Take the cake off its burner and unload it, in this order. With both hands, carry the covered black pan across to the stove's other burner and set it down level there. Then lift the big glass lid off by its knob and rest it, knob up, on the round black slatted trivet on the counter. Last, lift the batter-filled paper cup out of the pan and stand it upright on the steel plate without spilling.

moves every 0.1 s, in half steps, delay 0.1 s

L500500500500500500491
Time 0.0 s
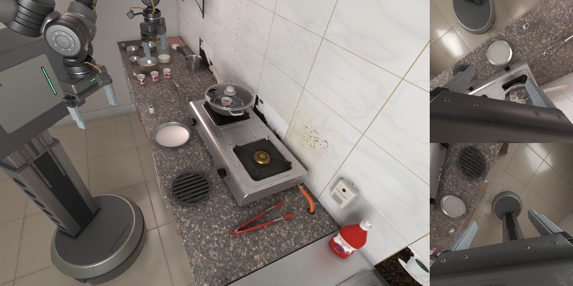C545 R421602375500600500464500407110e370509334 L442602482500600500536500593110e394524524

L507502508500504500500
R503500503503500499494 L521504521503508499475
R506502505504502495500 L541506539503516497500
R509502509504502495489 L561510555506524496481
R511504510507502494500 L575514566506530496500
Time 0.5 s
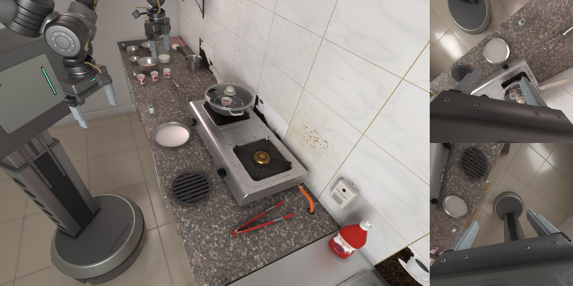C545 R421603376502600502463502407099e371509333 L447603487501600501543498590078e395525524

R516504514508502493493 L582516575509532495491
R517504515510504492500 L587520580509532495500
R519504516510504492492 L587522580510534493500
R519504516511504490500 L587526580509534495500
R520506518511504490493 L587528580511534496500
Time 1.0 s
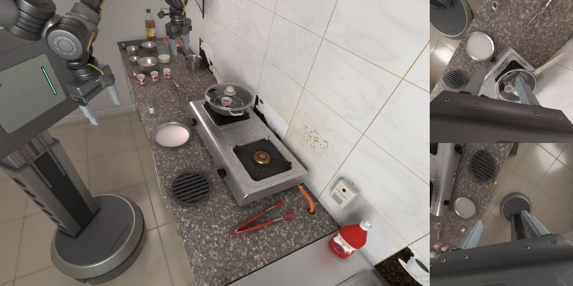C545 R425604379508599509462511408084e372511330 L467608506505600506566492575065e404527522

R521506521512504488500 L586532577511532496500
R523506522514504489493 L586536577511532494500
R522504519514504489500 L586540577511532496500
R519504516511504490495 L584542576511534496500
R517504515509504491500 L583544574511532496500
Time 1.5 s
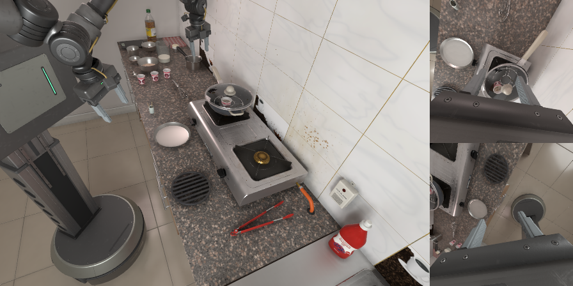C545 R430605384517597518460524411070e375513327 L486615523509599512582486556065e418533518

R516504514509504491497 L581546573511532496500
R512504512508502493500 L577546571510530498500
R511502510507502494500 L573544567510528498500
R510502507506502496500 L562536553510522498500
R506500505 L546528539507518499500
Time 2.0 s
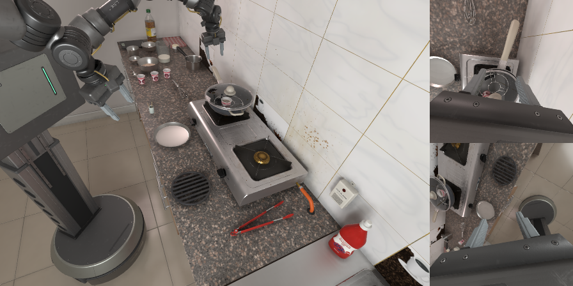C545 R434606387524594524460532414062e377515325 L505626540514598516593481531065e434544512

R503500503503500497500 L527516522
R499500502501500498497 L511506510501504498500
hold
R498498499500500500497
L498498499501500498500
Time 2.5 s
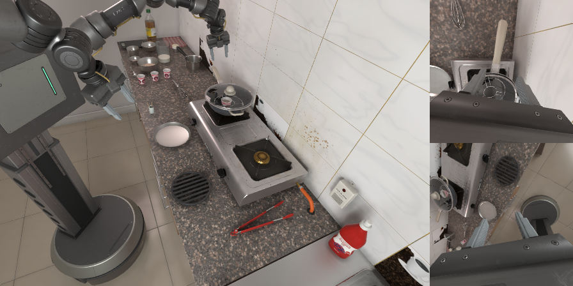C545 R435606388526593526460535415059e378516324 L511630546516597518595480523065e440551510

R501500498
L501500498
hold
hold
hold
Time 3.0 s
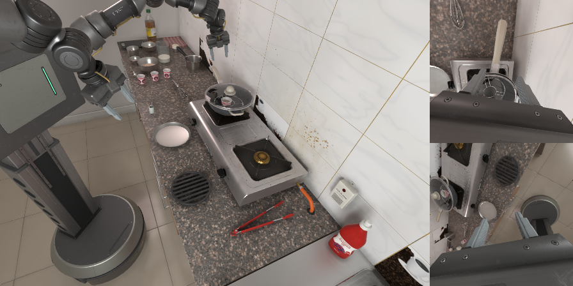C545 R435606388526593526460535415059e378516324 L511630546516597519595479523065e439551510

L498500499
R498510499e497506503 L498510499e501508498
R498524499e497522503 L500524500e501524498
R500542500e499540502 L500542500e501540498
R502554501e504550502 L500554500e502550501
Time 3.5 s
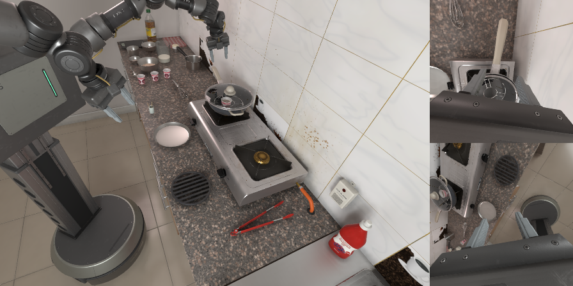C545 R435609388526593526460535415059e378517324 L511634546517597519595479523065e439552510

R502558501e504552500 L500558500e501552503
R500554500e503550499 L500554500e501550503
R498548499e500548500 L500546500e500548500
R498546499e500546500 L498544499e500546500
R498546499e500546500 L498544499e500546500
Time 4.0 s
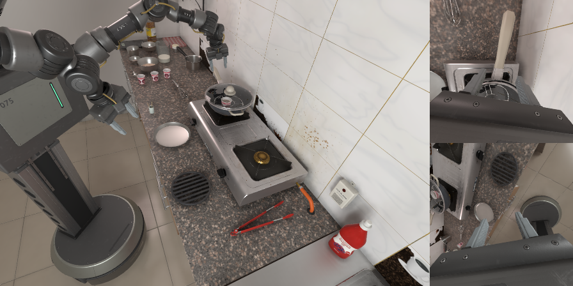C545 R435623388526593526460535415059e379530325 L511647546516597519595480523065e439565510

R500544500e500544500 L500542500e500544500
R500536500e494540499 L500534500e499542497
R500520500e492528498 L500520500e500528496
hold
hold
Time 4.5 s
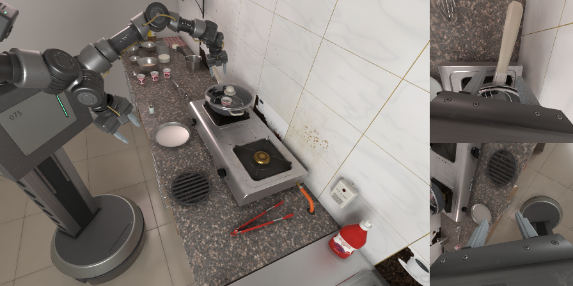C545 R435631388526593526460535415059e378540325 L512655546516597519595480523065e439575510

hold
hold
hold
L504516502500500500497
L506532505
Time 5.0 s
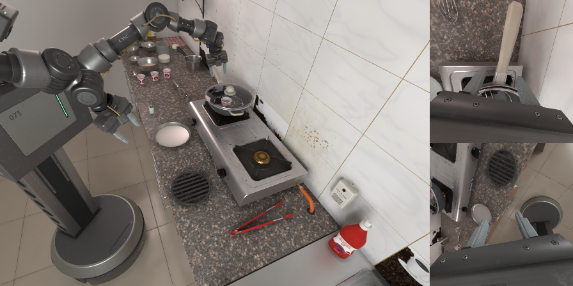C545 R435631388526593526460535415059e378540325 L512655546516597519595479523065e439575510

L509554509500500500495
L515566511500502500493
R500500500 L515566511
L511556510
L507544508
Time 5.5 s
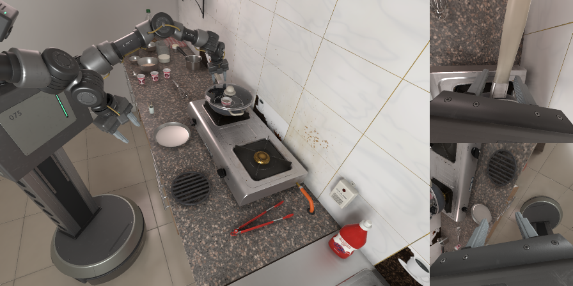C545 R435631388526593526460535415059e378540325 L514669548516597518595480522055e443584510

L504534506
L503518503
hold
hold
L500500500500500500460
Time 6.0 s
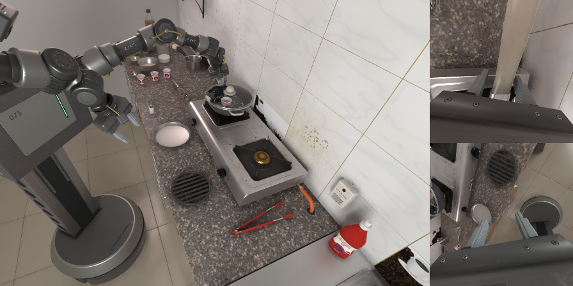C545 R435631388526593526460535415059e378540325 L515675549516597519595480522055e445589511

L500500500500500500460
L500500500500500500460
L501498498500500500460
L498498499500500500465
hold
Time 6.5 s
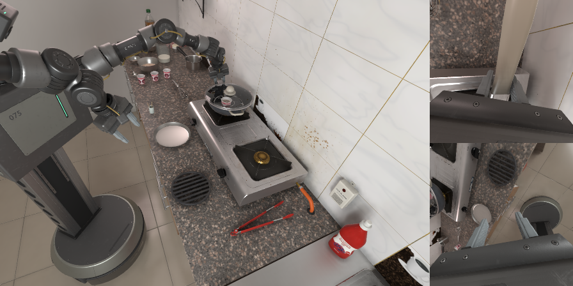C545 R435631388526593526460535415059e378540325 L515675550516597519595480522035e445589511

hold
hold
hold
hold
hold
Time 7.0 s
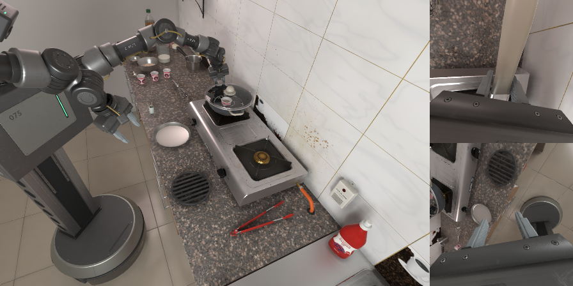C545 R435631388526593526460535415059e378540325 L515675550516597518595480522035e445589511

hold
hold
L499496497
hold
hold
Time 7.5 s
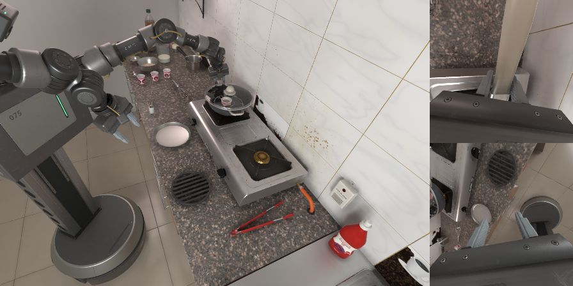C545 R435631388526593526460535415059e378540325 L515675549516597518595480523035e445589511

L491496496500496500500
L483496494500490500500
L473496492500484500500
L466496489500478500500
L459496483500472500500
